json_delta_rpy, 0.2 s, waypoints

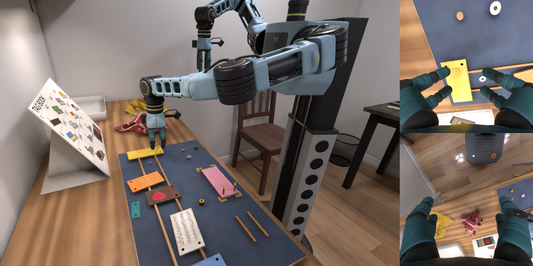R 353 -211 294, 0 0 -100, 0 100 0, 112, tips 19 -66 131, 19 66 131, -19 66 131, -19 -66 131. L 550 104 61, 0 -2 -100, -18 98 -2, 49, tips 19 32 116, 19 -33 116, -19 -33 116, -19 32 116. Base. Camera 454 801 440, -8 -90 -43, -100 8 2

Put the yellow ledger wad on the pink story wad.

{"right": {"position": {"x": -0.1, "y": -0.2, "z": 0.0}, "rotation": {"roll": 0.1, "pitch": 0.0, "yaw": 0.0}}, "left": {"position": {"x": 25.4, "y": -23.1, "z": -19.7}, "rotation": {"roll": -0.6, "pitch": -0.9, "yaw": 9.5}, "thumb": {"thumb_x": 0.0, "thumb_y": 0.4, "thumb_z": 0.0}, "index": {"index_x": 0.0, "index_y": 0.1, "index_z": -0.3}, "middle": {"middle_x": 0.0, "middle_y": 0.2, "middle_z": -0.3}, "ring": {"ring_x": 0.0, "ring_y": -0.5, "ring_z": -0.3}}}
